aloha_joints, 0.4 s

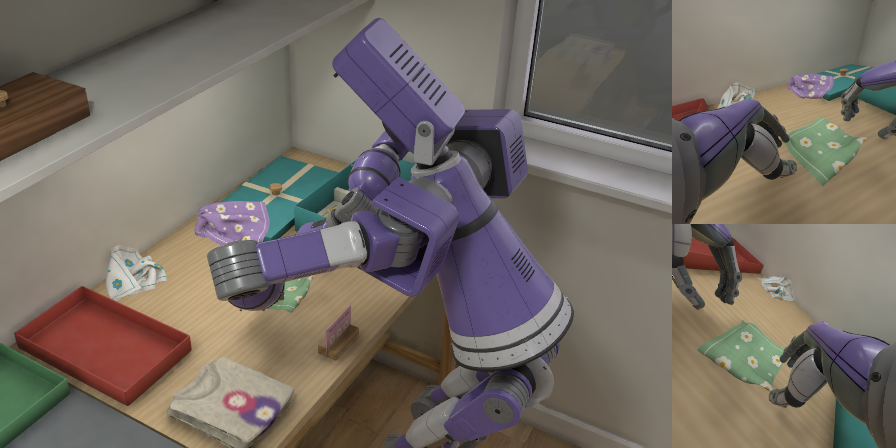R joints 102 35 -110 129 18 -78 97, 423 -31 64, 10 2 -99, 97 22 10, 47, tips 15 16 124, 21 78 125, 4 78 125, -13 78 122. L joints 128 59 -146 126 163 27 -40, 435 135 73, 3 -47 -88, -98 16 -12, 31, tips 15 -24 124, 21 -70 125, 4 -70 126, -13 -70 121. Torso joints 425. Base. Camera -515 1331 1281, 44 -70 -55, -85 -53 0
[2.240, 1.030, -2.555, 2.194, 2.852, 0.478, -0.695, 0.32, 0.015, -0.024, 0.124, 0.021, -0.070, 0.125, 0.004, -0.070, 0.126, -0.013, -0.070, 0.121, 1.776, 0.612, -1.928, 2.249, 0.309, -1.354, 1.692, 0.49, 0.015, 0.016, 0.124, 0.021, 0.078, 0.125, 0.004, 0.078, 0.125, -0.013, 0.078, 0.122, 0.425, 0.000, 0.000, 0.000]

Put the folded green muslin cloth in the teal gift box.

[2.247, 1.031, -2.558, 2.197, 2.856, 0.479, -0.697, 0.33, 0.015, -0.023, 0.124, 0.021, -0.070, 0.125, 0.004, -0.070, 0.126, -0.013, -0.069, 0.122, 1.934, 0.680, -1.913, 2.224, 0.543, -1.155, 1.479, 0.50, 0.015, 0.015, 0.124, 0.021, 0.078, 0.125, 0.004, 0.078, 0.125, -0.013, 0.078, 0.122, 0.424, 0.000, 0.000, 0.000]
